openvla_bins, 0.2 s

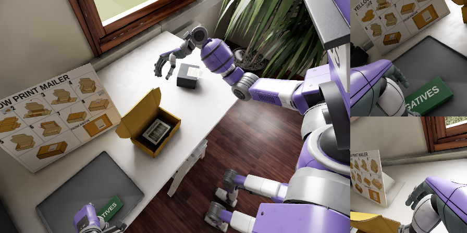R -57 -185 731, -33 93 15, -81 -36 46, 42, tips 15 19 124, 21 75 125, 4 75 125, -13 75 121. L -266 353 579, -3 52 85, 74 59 -34, 37, tips 15 -12 125, 15 -83 126, 6 -43 74, -10 -40 65. Base. Camera 1464, 3 -52 -85

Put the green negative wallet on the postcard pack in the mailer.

128 128 128 128 128 128 111 128 128 128 128 128 128 128 128 128 128 128 128 128 135 139 128 129 129 109 128 128 128 128 128 128 128 128 128 128 128 129 128 128 128
